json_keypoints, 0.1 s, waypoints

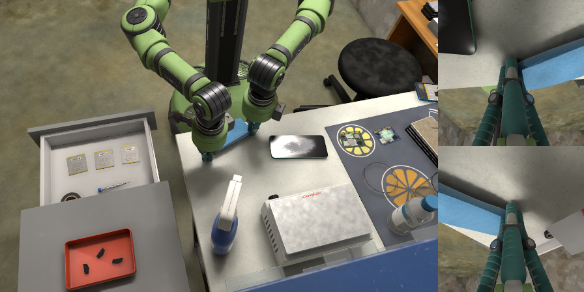R 595 -251 274, 0 -2 -100, 99 -16 0, 4. L 542 -108 274, 0 2 -100, 36 -93 -2, 4. Camera 1010 -369 1051, -48 17 -86, 25 97 5
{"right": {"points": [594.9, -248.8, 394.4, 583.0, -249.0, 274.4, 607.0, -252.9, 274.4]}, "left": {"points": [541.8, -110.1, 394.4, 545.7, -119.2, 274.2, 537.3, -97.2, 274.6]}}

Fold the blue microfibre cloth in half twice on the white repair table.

{"right": {"points": [597.5, -248.3, 391.8, 582.2, -247.7, 271.7, 613.2, -252.8, 271.9]}, "left": {"points": [543.2, -108.5, 391.4, 549.3, -122.3, 271.2, 537.5, -90.7, 271.7]}}
